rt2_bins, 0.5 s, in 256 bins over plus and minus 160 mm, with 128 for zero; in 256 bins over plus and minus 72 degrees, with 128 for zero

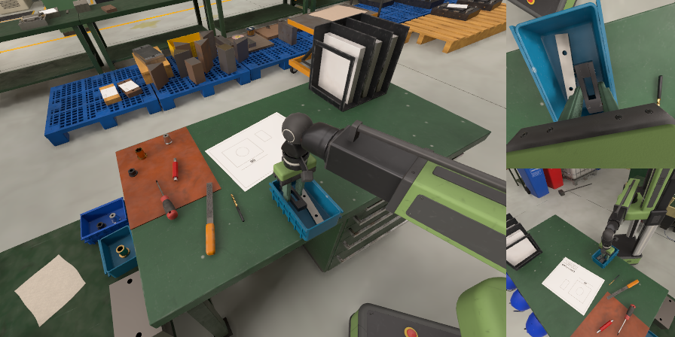R 339 572 62, 0 0 -100, -69 73 0, 32. Camera -117 510 678, 63 26 -73, 29 -95 -8

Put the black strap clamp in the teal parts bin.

0 128 128 104 128 128 128 255
